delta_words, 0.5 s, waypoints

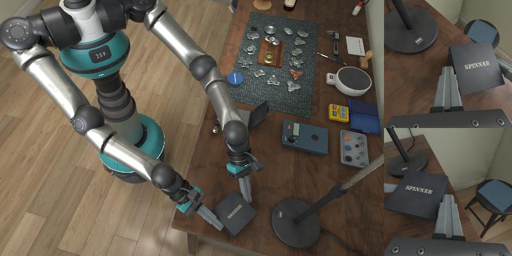R 82 829 184, 71 54 -46, -62 15 -77, 0. L 175 819 261, 22 79 -57, -83 -16 -54, 0. Camera 866, 0 84 54, 100 0 0

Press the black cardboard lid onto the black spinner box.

R right 10 up 3 away 7 ccw 1 tipright 1 open 1 L left 3 up 2 near 5 tipnear 1 cw 1
